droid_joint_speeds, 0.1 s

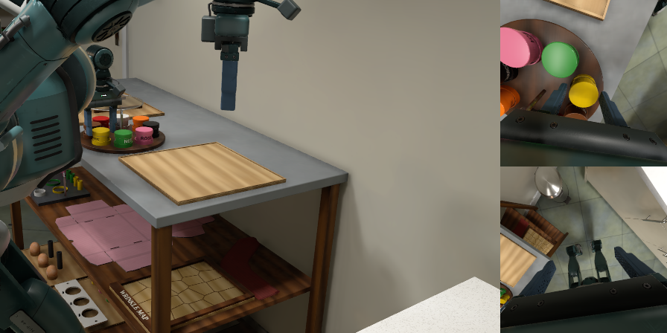R joints 135 19 -103 84 -48 98 -117, 413 -55 1168, 0 0 -100, 0 -100 0, 110. L joints -62 39 85 100 70 -107 -96, 46 651 874, 0 0 -100, -80 -60 0, 60. Torso joints 339. Base. Camera 419 -917 1368, 4 94 -35, 100 -2 6

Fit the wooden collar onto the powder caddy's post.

[0.00, 0.01, 0.00, 0.00, 0.00, 0.00, 0.00, 0.00, -0.05, 0.13, 0.22, 0.02, 0.10, -0.21, 0.08, 0.45, 0.000, 0.000, 0.000, 0.00]
